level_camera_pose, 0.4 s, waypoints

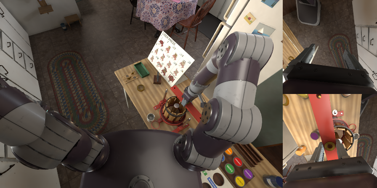R 276 693 344, 1 100 0, -86 1 -51, 40. L -438 596 199, 0 100 0, -100 0 0, 94. Base. Camera 967, 0 87 50, 100 0 0
R569673336501600500414501449040 L391649300500600500400500500094 B500500500

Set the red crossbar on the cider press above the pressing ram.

R563673337500600500414500449030
